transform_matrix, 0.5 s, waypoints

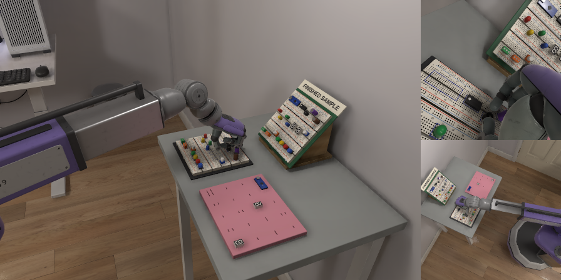R 700 396 819, 0 0 -100, 97 23 0, 0, tips 18 33 104, 19 59 105, 7 33 75, -8 29 69, -18 31 61. Camera 597 -387 1379, 5 83 -56, 100 -7 -1
matrix: -0.235 0.972 0.002 0.700 0.972 0.235 0.002 0.396 0.002 0.002 -1.000 0.819; gripper: 0.000; thumb: 0.018 0.033 0.104; index: 0.019 0.059 0.105; middle: 0.007 0.033 0.075; ring: -0.008 0.029 0.069; little: -0.018 0.031 0.061

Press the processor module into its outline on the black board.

matrix: -0.235 0.972 0.002 0.716 0.972 0.235 0.002 0.355 0.001 0.002 -1.000 0.859; gripper: 0.009; thumb: 0.018 0.027 0.104; index: 0.018 0.068 0.105; middle: 0.007 0.034 0.080; ring: -0.009 0.031 0.077; little: -0.018 0.033 0.070
